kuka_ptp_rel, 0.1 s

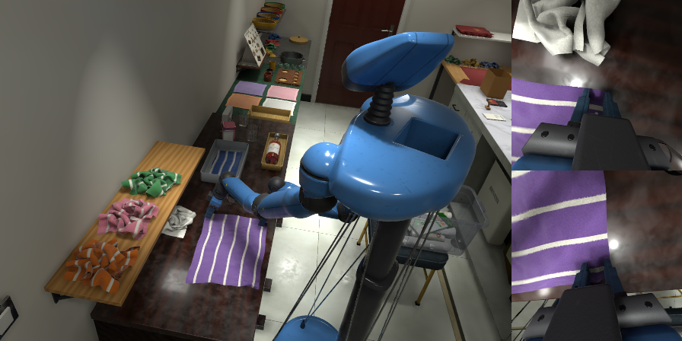R joints -15 -3 107 3 -92 -13, 443 -105 18, 18 10 -98, 48 -87 0, 28. L joints -25 40 41 -19 -69 59, 669 10 20, 32 18 -93, 49 -87 0, 27. Torso joints 790. Base. Camera -229 1074 1247, 43 -70 -57, -82 -57 7

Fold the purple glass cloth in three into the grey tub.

R: PTP_REL {A1 0.04, A2 0.05, A3 -0.40, A4 0.02, A5 0.33, A6 -0.05}
L: PTP_REL {A1 0.01, A2 0.22, A3 -0.55, A4 -0.03, A5 0.29, A6 0.09}
